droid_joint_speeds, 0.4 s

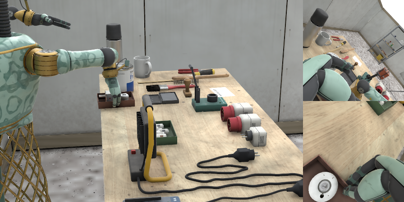R joints 86 18 79 65 88 91 -1, 461 -127 21, 29 27 -92, -58 -72 -39, 0, tips 13 33 104, 18 42 104, 2 43 105. L joints 144 75 59 129 117 25 -83, 370 80 342, -1 -99 -11, -95 -3 32, 81, tips 13 10 103, 18 -89 104, 3 -89 105. Torso joints 748. Camera -959 -1463 718, 73 59 -33, 63 -78 -2

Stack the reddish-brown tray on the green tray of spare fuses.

[0.02, 0.01, 0.01, 0.02, 0.01, 0.02, 0.01, 1.00, 0.000, 0.000, 0.000, 0.000, 0.000, 0.000, 0.000, 0.000, 0.000, 0.00, 0.00, 0.00, 0.00, 0.00, 0.00, 0.00, 0.00, 0.000, 0.000, 0.000, 0.000, 0.000, 0.000, 0.000, 0.000, 0.000, 0.000]
